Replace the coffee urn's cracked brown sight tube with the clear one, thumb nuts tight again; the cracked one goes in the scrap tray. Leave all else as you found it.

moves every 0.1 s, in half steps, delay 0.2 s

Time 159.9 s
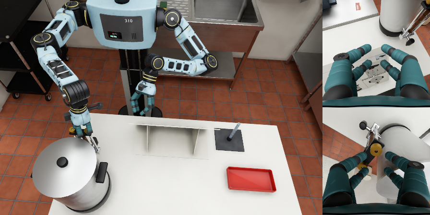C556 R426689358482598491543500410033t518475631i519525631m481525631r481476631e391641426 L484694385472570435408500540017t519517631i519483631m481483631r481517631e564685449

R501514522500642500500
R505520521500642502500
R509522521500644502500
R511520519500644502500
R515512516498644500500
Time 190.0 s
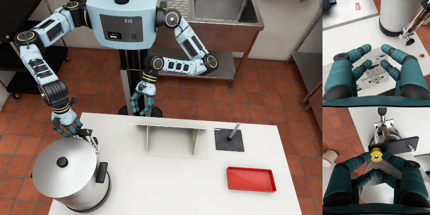C556 R413694357497598480599500484017t519484629i519517630m481504626r481496626e372644432 L483694385472571435408500540017t519517631i519483631m481483631r481517631e564685449

R517496516500346500500e503514495
R515496518500344500500e511512492
R511496521500344500500e524510486
R506496523500344500500e534506483
R502496524500352500500e539504480
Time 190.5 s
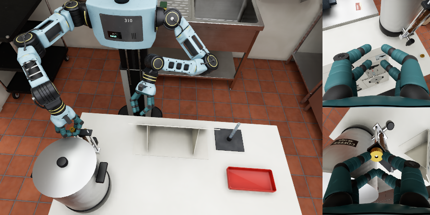C556 R417694358516598486567500575017t519484629i519517630m481504626r481495626e370646433 L484694384472571435408500540017t519517631i519483631m481483631r481517631e564684449

R499496520500394500500e532500485
R498496512498440500500e521500491
R499496508498478500500e512498498
Rt499535478i501450454m500464465r500536466
hold
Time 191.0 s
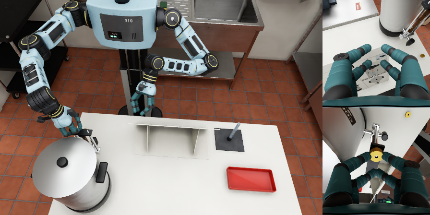C556 R418694362521598504482500598017t519484629i519517630m481504626r481495626e375647430 L484694385472571435408500540017t519517631i519483631m481483631r481517631e564684449

hold
R499496504500506500500t500519491i501468482m500478485r500521485
R498494502500516500500t501500500i500501500m500500501r500500499
R500488500500542500500t501498500i500502500m500502500r500498500
R499482496498570502500t501497500i500504500m500504500r500497500
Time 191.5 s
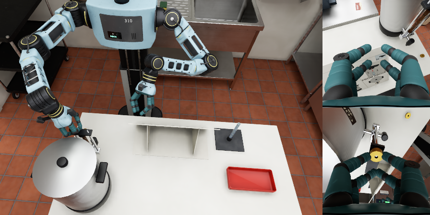C556 R418694362521598504482500598018t518483629i519517630m481505626r481495626e375647430 L484694385472571435408500540017t519517631i519483631m481483631r481517631e564684449

R497476490498602502500t500495500i500505500m500510501r500491502
R494474487500624500500t500494500i500505500m500513503r500488503e481484509
R492480487500638498500t500496501m500513504r500487504e483482509 Le496504499
R488488488500642498500m500509503r500490503e489480506
R487496492500644500500m500506502
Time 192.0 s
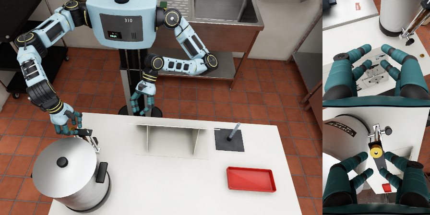C556 R417690360519598491541500591031t519476630i519523630m481516628r481484628e372646432 L484694385472570435408500540017t519517631i519483631m481483631r481517631e564684449

R485496494500644500500i500500501r500496501
R483498496500644500500
R482498501500644500500
R481498505498644500500m500501500e526486488
R481498509498644500500
